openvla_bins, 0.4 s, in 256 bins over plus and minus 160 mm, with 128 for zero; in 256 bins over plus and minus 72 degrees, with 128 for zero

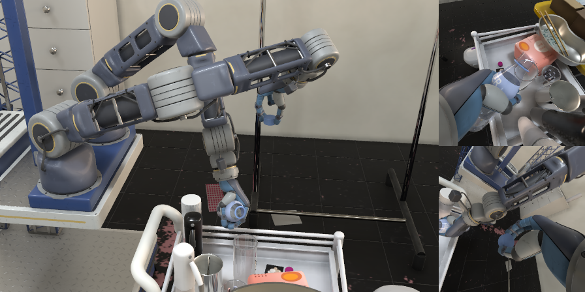R 123 -69 1221, 0 88 47, -77 -30 56, 23, tips 13 21 104, 20 56 105, 6 57 105, -8 36 47. L 20 197 1238, -40 90 -18, -88 -43 -22, 0, tips 13 -32 99, 18 -45 100, 4 -39 101, -9 -43 97. Camera 913, 0 -88 -48

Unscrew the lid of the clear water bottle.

128 128 128 128 128 128 26 128 128 128 128 128 128 128 128 128 128 128 128 127 134 137 144 125 132 0 128 128 128 128 128 128 128 128 128 128 128 128
